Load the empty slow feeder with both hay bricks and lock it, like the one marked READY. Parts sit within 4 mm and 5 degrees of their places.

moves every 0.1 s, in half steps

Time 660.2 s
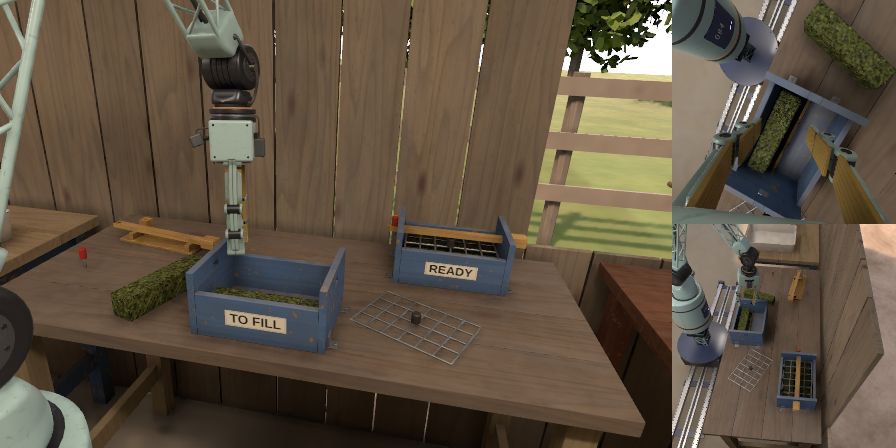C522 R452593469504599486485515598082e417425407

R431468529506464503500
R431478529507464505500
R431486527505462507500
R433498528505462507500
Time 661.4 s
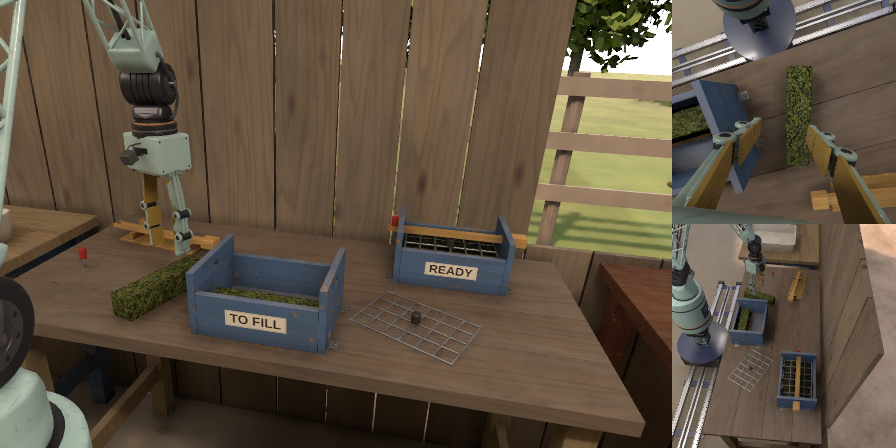C522 R409606487503600498417503556082e400427417

R456548515505476507500
R471534512503484506500
R483522508502490504500
R490510503502496504500
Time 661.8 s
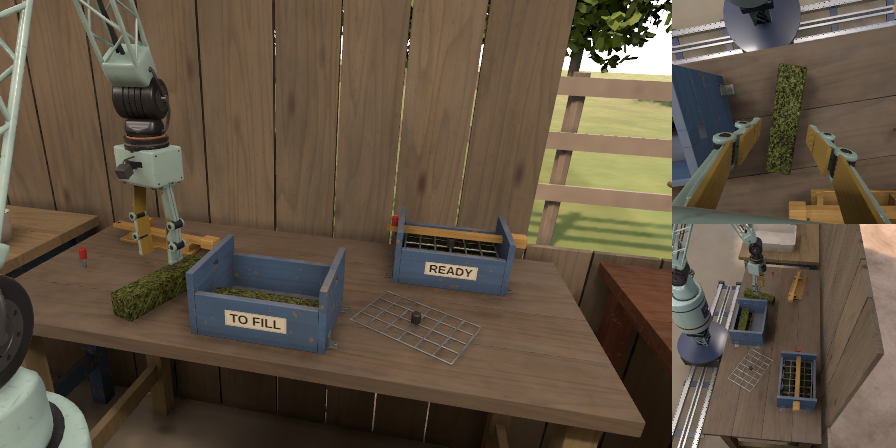C522 R403613489501600500411501546082e398430424

hold
hold
hold
R500522500
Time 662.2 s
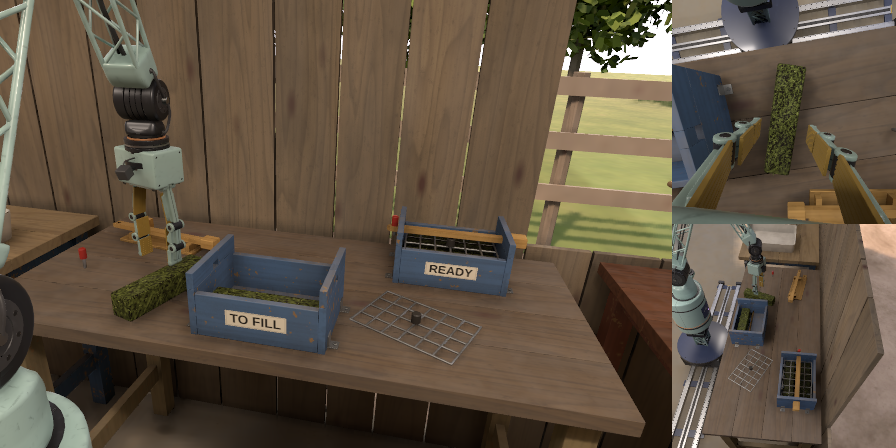C522 R403613489500600500411500546082e399430424

R500544498
R500556500
R502550498
R500538500
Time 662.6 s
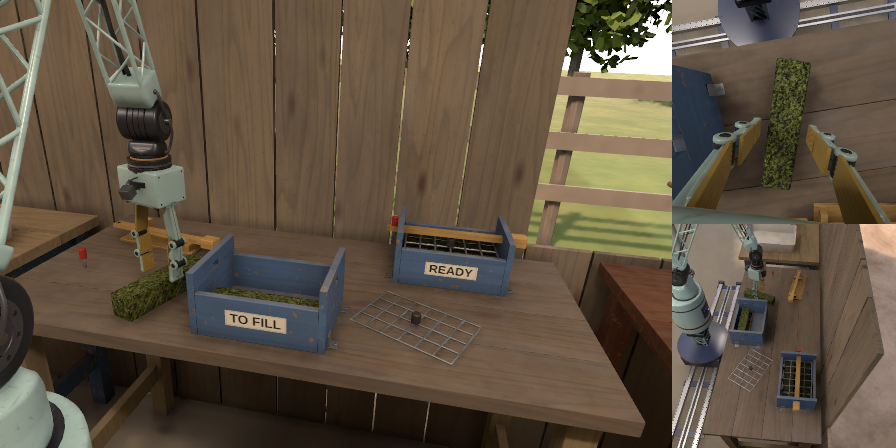C522 R403624489500600500411500546082e399434434

R500524500
R500510500
hold
hold
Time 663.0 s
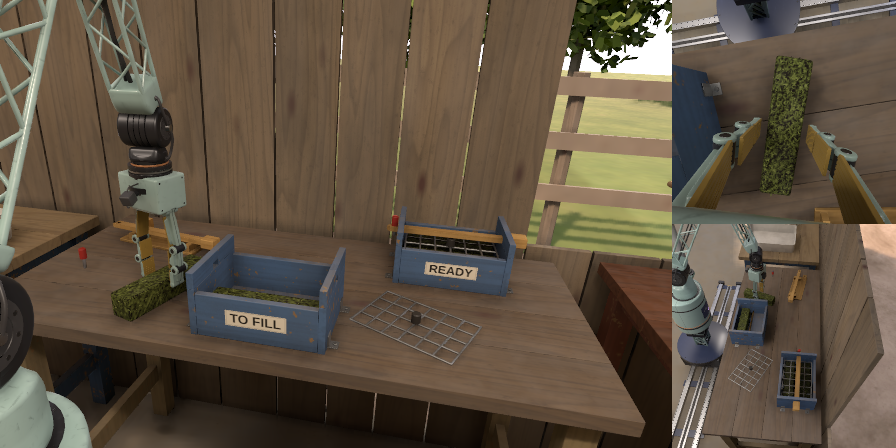C522 R403626489500600500411500546082e400436437

R500500500500500500471
hold
hold
hold
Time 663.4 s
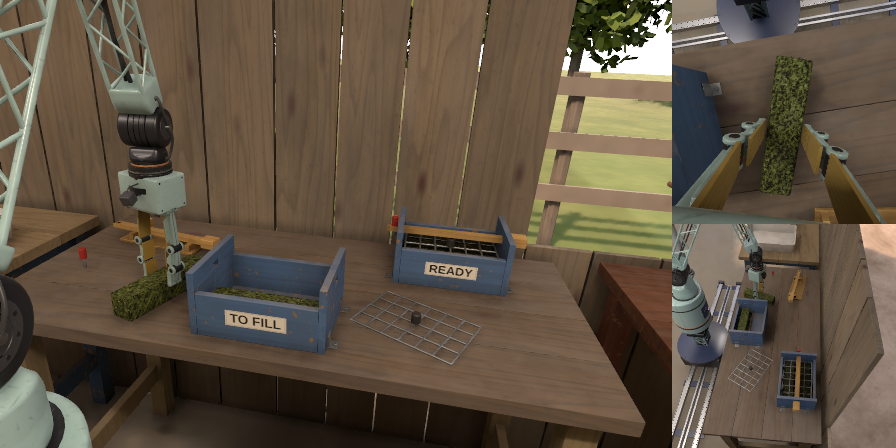C522 R403627489500600500411500546058e400436437

hold
hold
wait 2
R504478503500502500500
R511454509500506502500
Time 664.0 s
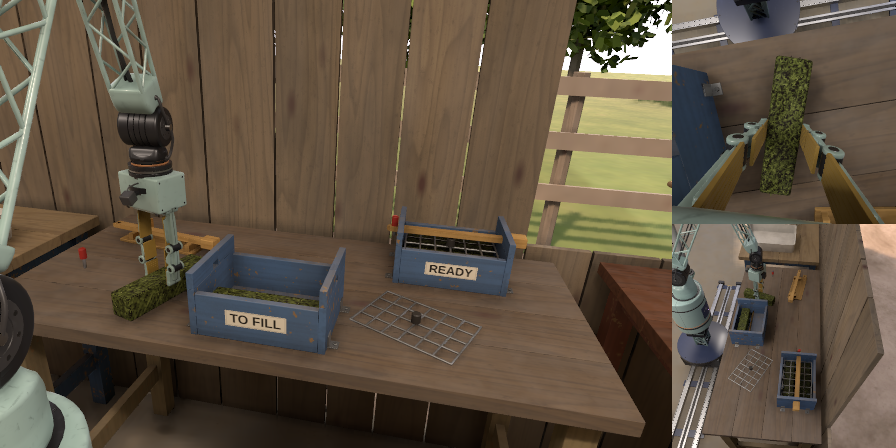C522 R404625490500600500412500547057e400435435

R526428519500512502500
R544416533502518502500
R555410540502524504500
R560414543502526502500
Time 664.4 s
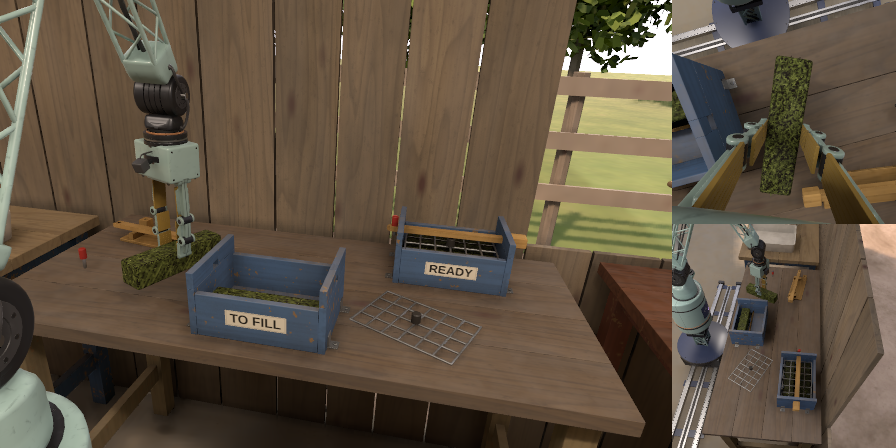C522 R412608495497600501419497558057e404430424

R564416545502528502500
R564418543504530500500
R569420540504530500500
R570424532504532502500
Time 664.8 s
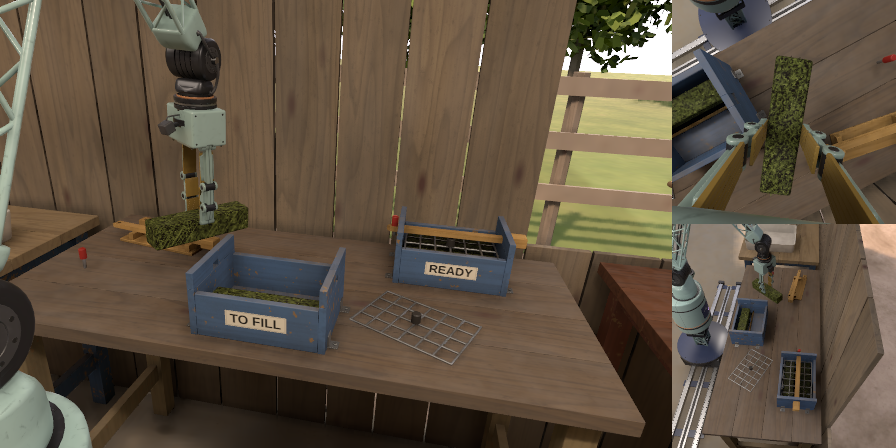C522 R426590505495600504433494574057e409427416

R574438515504536502500
R574456495506538501500
R572474477508538499500
R568492464506538499500
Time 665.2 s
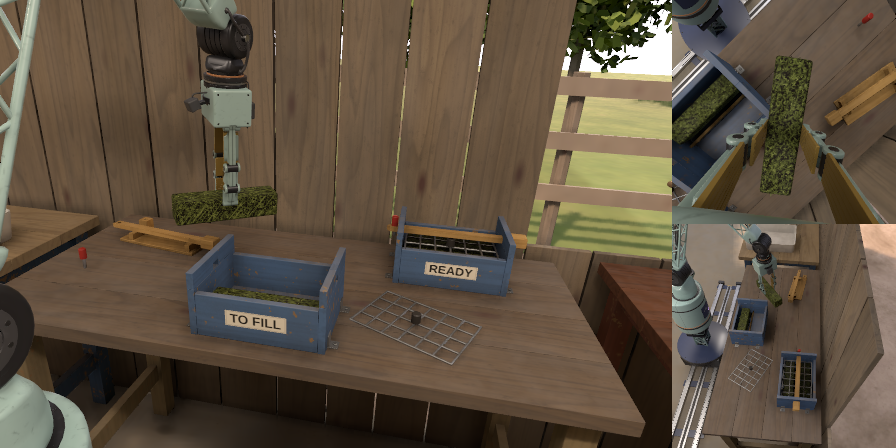C522 R442580504494599509457489589057e414425409

R565502454504538498500
R564506450502538498500
R564508448504538498500
R566512446504538498500
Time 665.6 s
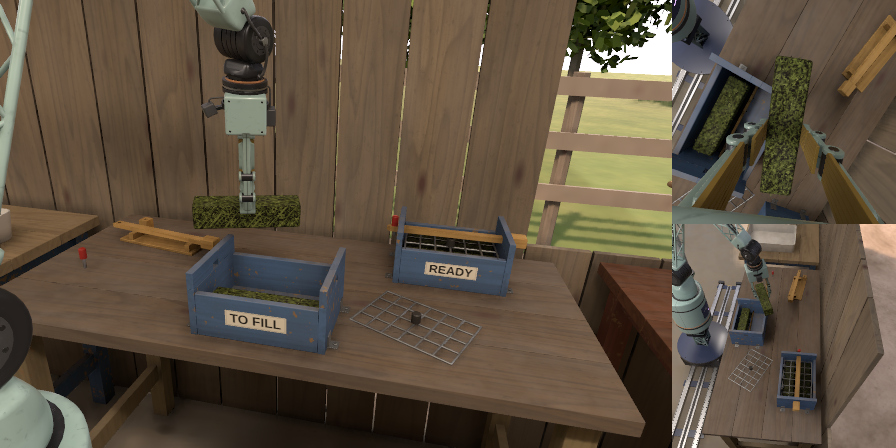C522 R456581494497599515484485598057e417422401

R562512444504536498500
R560512446502536498500
R551512454502530498500
R540510463500524498500
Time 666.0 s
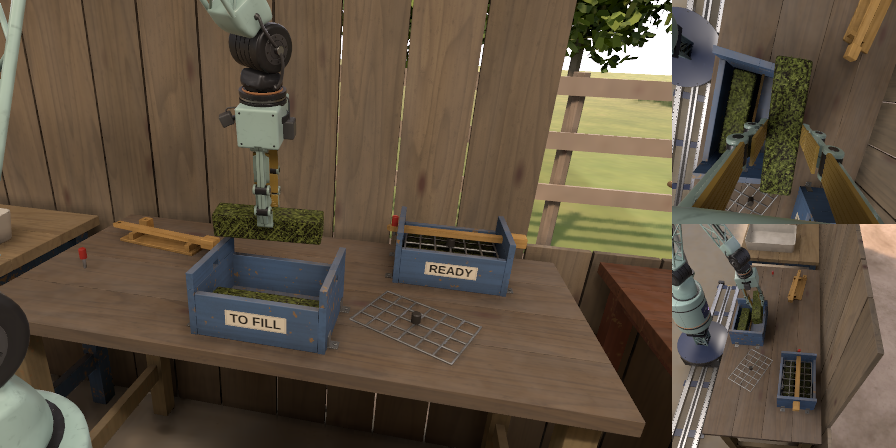C522 R469583483500598519510481598057e420421394

R525506475500516496500
R516502486500510496500
hold
hold
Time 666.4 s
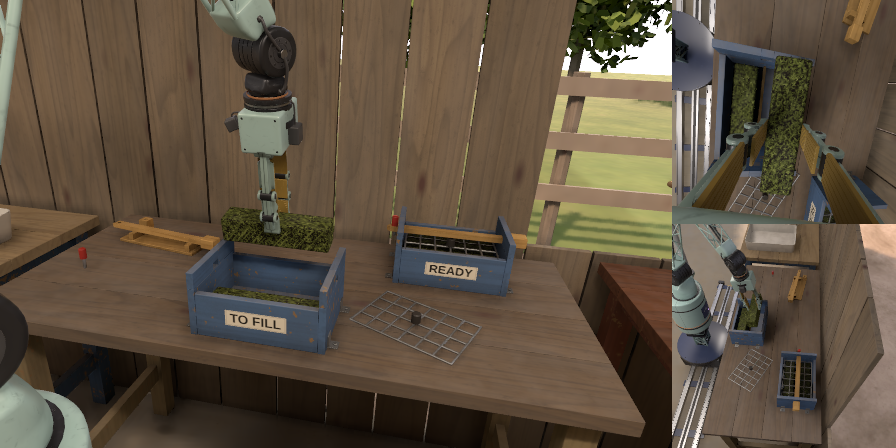C522 R473584480504598519518481596057e420421393

hold
R500500500
R500504500
R500522500500500502500
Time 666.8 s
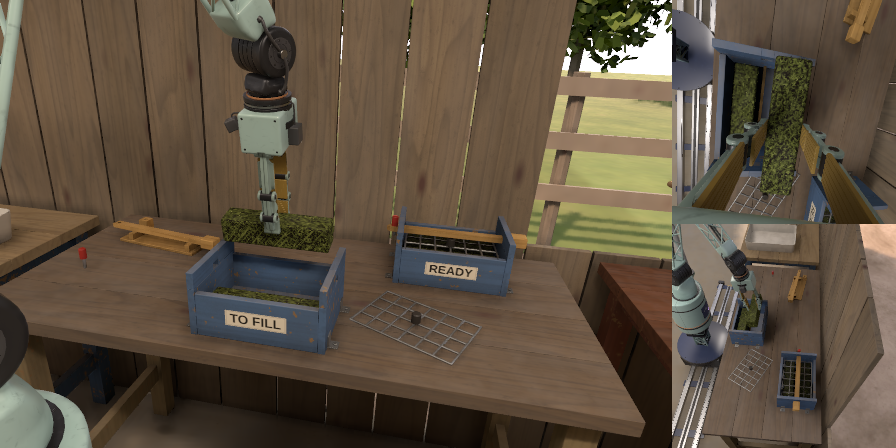C522 R473585480504598519518481597057e420421393

R502544500500500504500
R502566500500500504500
R502580500
R500588500
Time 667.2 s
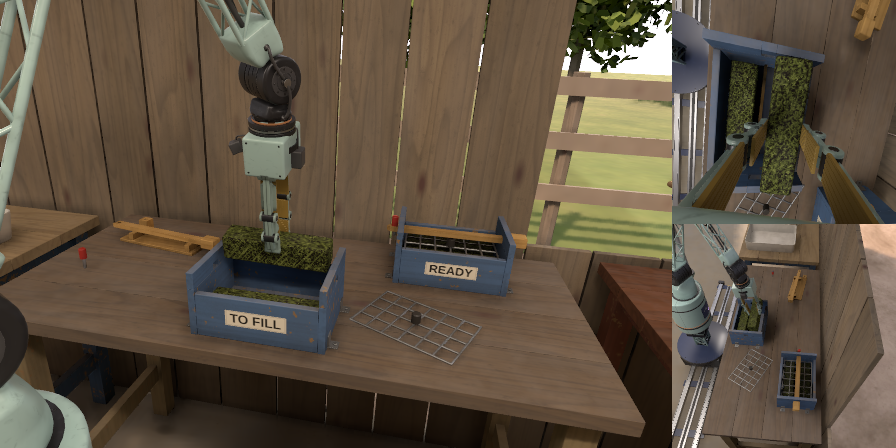C522 R473598480501598519518481596057e428425402

R498588498
R498576498
R500562500
R500546498
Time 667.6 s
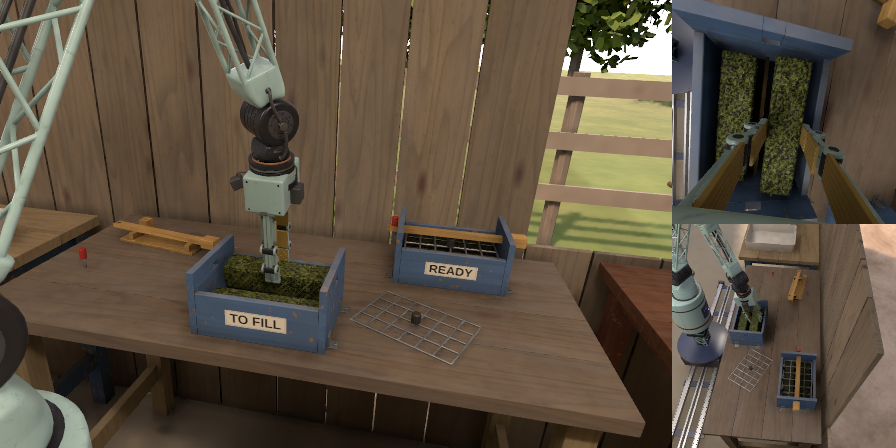C522 R473615480501598519518481596057e436431414

R500534498
R500524500
R500520500500498500510
R498512500500500500507
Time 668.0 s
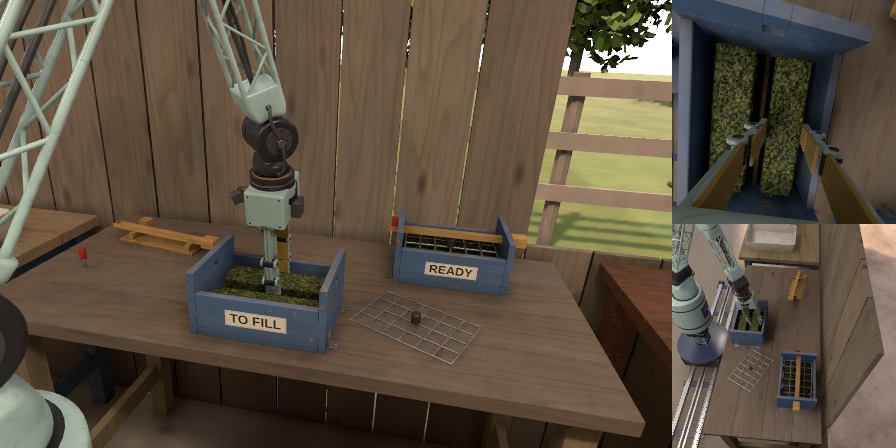C522 R473622480502598519518481597058e440434419

hold
hold
R500498498
R500490498500500498500
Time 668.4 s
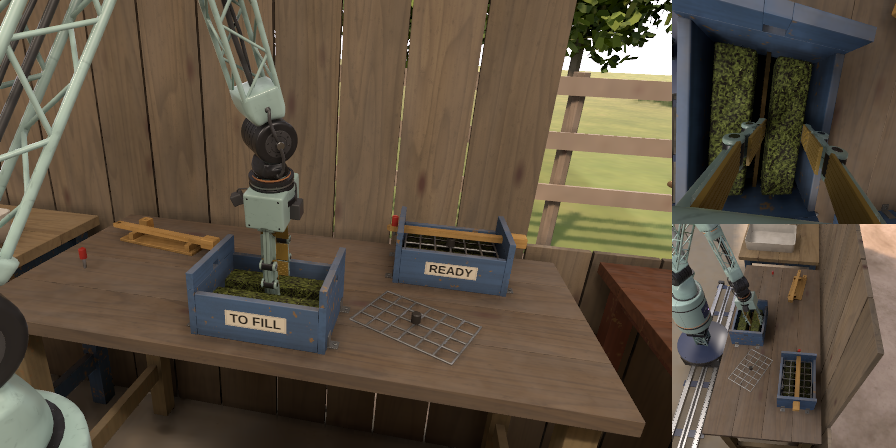C522 R473622479502598519518481596065e440434419

R498486500
R498488502500500498500
R500496504500500498490
R501500506
